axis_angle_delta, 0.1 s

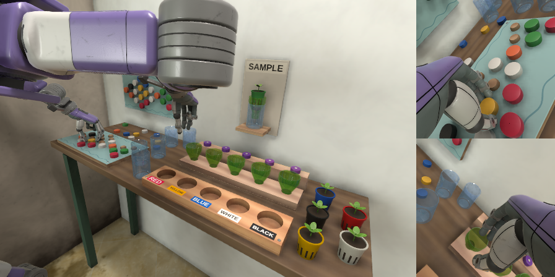R 409 -327 967, 0 -1 -100, 100 0 0, 32, tips 15 23 124, 23 71 126, 6 70 125, -10 40 66. L 461 135 832, 0 0 -100, -70 71 0, 27, tips 14 -26 124, 24 -68 125, 6 -69 125, -10 -43 56. Base. Camera -195 -610 1189, 89 29 -36, 32 -95 4

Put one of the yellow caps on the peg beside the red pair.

right position: 0.0 0.0 0.0; gripper: 3.2; thumb: 0.0 0.0 0.0; index: 0.0 0.0 0.0; ring: 0.0 0.0 0.0
left position: 0.2 -0.1 1.3; rotation: 0.38 -0.92 0.11 0.1; gripper: 3.1; thumb: 0.0 0.1 0.0; index: 0.0 -0.3 0.0; middle: 0.0 -0.3 0.0; ring: 0.0 0.0 0.0
base: 0.0 0.0 0.0
